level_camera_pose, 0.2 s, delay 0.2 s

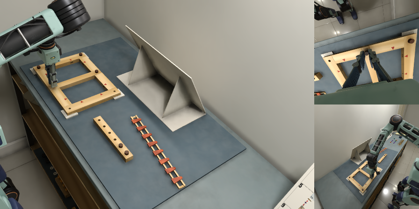R -359 914 1082, 1 100 0, -61 0 80, 15. Base. Camera 974, 7 68 73, 99 -10 0
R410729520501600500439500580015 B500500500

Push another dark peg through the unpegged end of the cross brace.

R410731520501600500440500580010
